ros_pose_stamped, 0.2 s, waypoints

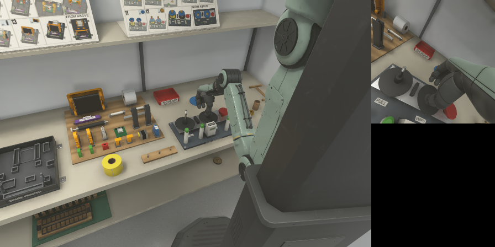R 496 87 90, 0 0 -100, 96 28 0, 38, tips 20 28 149, 31 85 150, 8 85 149, -13 49 79. Base. Camera -332 297 747, 74 -11 -67, -10 -99 6
pose: {position: {x: 0.4959, y: 0.0867, z: 0.0903}, orientation: {x: 0.601, y: 0.799, z: 0.000, w: 0.001}}
gripper: {position: 0.0382}
thumb: {thumb_x: 0.0197, thumb_y: 0.0275, thumb_z: 0.1486}
index: {index_x: 0.0309, index_y: 0.0848, index_z: 0.1501}
middle: {middle_x: 0.0083, middle_y: 0.0849, middle_z: 0.1494}
ring: {ring_x: -0.0134, ring_y: 0.0486, ring_z: 0.0794}
base: {forward: 0.0000, left: 0.0000, turn_left: 0.000}

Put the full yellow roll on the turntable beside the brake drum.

pose: {position: {x: 0.4910, y: 0.1374, z: 0.1003}, orientation: {x: 0.576, y: 0.818, z: 0.000, w: 0.001}}
gripper: {position: 0.0565}
thumb: {thumb_x: 0.0197, thumb_y: 0.0170, thumb_z: 0.1486}
index: {index_x: 0.0310, index_y: 0.0953, index_z: 0.1501}
middle: {middle_x: 0.0083, middle_y: 0.0955, middle_z: 0.1494}
ring: {ring_x: -0.0133, ring_y: 0.0486, ring_z: 0.0795}
base: {forward: 0.0001, left: 0.0000, turn_left: 0.000}
